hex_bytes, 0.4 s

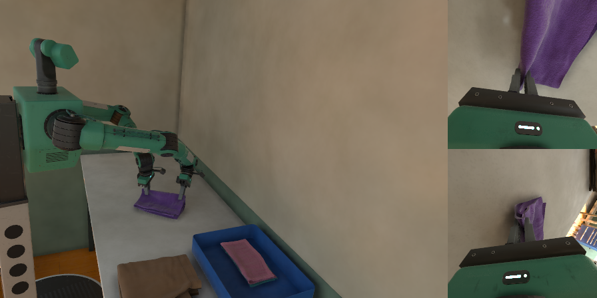R -145 828 1547, -11 81 -58, -15 -59 -79, 9. L -330 824 1579, 4 97 22, -19 23 -96, 10. Base. Camera 889, 3 32 95, 99 -11 0

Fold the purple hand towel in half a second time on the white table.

7FE76D810938808805F3F80D78088767480A7FBF38800800800
